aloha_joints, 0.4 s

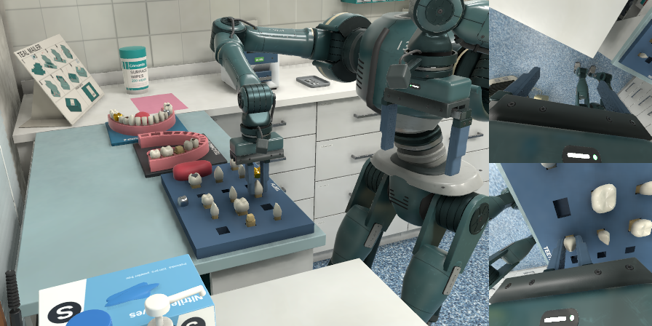R joints 100 24 -110 102 -84 73 -3, 430 -65 47, 0 0 -100, 98 -20 0, 20. L joints 120 68 -95 108 -72 107 -137, 391 329 251, 0 0 -100, 0 -100 0, 110. Torso joints 422. Base. Camera 953 765 530, -47 -79 -40, -85 52 -3
[2.092, 1.180, -1.665, 1.886, -1.253, 1.874, -2.394, 1.00, 1.750, 0.417, -1.922, 1.778, -1.465, 1.267, -0.053, 0.19, 0.422, 0.000, 0.000, 0.000]

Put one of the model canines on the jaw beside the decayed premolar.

[2.093, 1.181, -1.665, 1.887, -1.253, 1.874, -2.394, 1.00, 1.797, 0.430, -1.885, 1.790, -1.415, 1.316, -0.062, 0.00, 0.422, 0.000, 0.000, 0.000]
